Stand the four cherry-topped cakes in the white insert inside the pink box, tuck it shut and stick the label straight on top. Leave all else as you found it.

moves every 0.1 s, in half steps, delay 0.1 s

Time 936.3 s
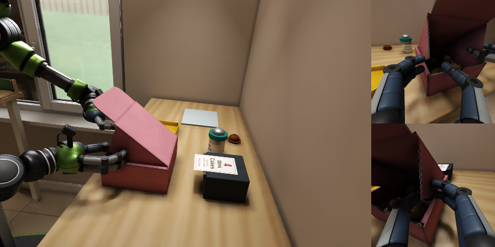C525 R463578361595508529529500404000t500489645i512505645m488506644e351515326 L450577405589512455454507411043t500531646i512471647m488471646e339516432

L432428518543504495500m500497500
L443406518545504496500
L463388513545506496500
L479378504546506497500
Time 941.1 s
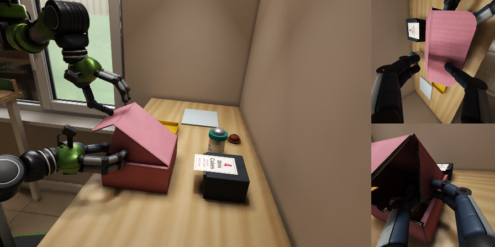C525 R463578361595508529529500404000t500488645i512505645m488505643e352515326 L455557388567574495426567506051t500535645i512466647m488466646e358518435

L529534497500500511500t500502501i500501500
L531528497501500513500t500494500i500504500m500503500
L529522498501500513500t500489498i500507499m500506499
L524516499499500497500t500486497i500509498m500509499
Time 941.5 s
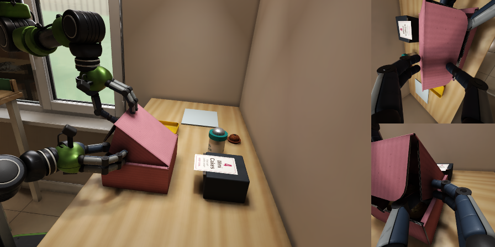C525 R463578361595508529529500404000t500488645i512505645m488505643e352515326 L459561387561579495421561506046t500532645i512469647m488469646e365518431

L515510500497500480500t500486497i500510498m500510499
L506508500498500478500t500492498i500506499m500506499
Rt500507497i500494498m500497498 L500502500500500485500t500497500i500503500m500503500
Lt500500501
